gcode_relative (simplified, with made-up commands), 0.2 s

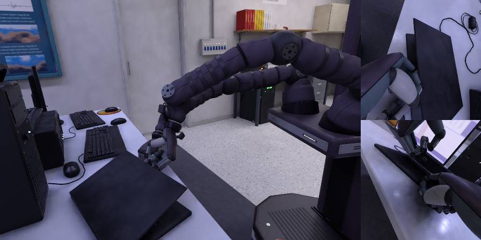R 822 93 -16, 17 35 -92, 54 75 38, 0, tips 35 89 105, 30 130 134, 5 31 67, -9 29 61, -21 30 56. L 835 197 91, 84 6 -54, 45 -62 64, 0, tips 22 -47 89, 14 -50 143, 7 -35 80, -8 -32 70, -22 -31 62. Camera 765 812 435, -9 -95 -30, -99 11 -5

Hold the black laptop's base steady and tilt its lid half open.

T1 G91 G1 X-0.6 Y-1.2 Z0.1
T1 M100 (index) -0.2 -3.1 0.8
T2 G91 G1 X6.1 Y3.4 Z16.3 A0.9 B-1.5 C-0.1 S0.3
T2 M100 (index) -0.4 1.1 -0.8
